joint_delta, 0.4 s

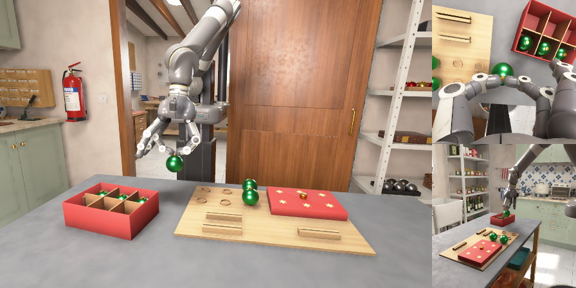R joints -62 38 -56 115 34 44 48, 582 133 170, 21 -3 -98, 17 -98 6, 3, tips 0 -17 158, 30 94 176, 0 9 160, -30 102 174. Torso joints 855. Camera 1202 390 370, -95 -20 -24, -21 98 3

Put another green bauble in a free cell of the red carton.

R715500603421487522230497t500505498i500500500m500492496r500506496
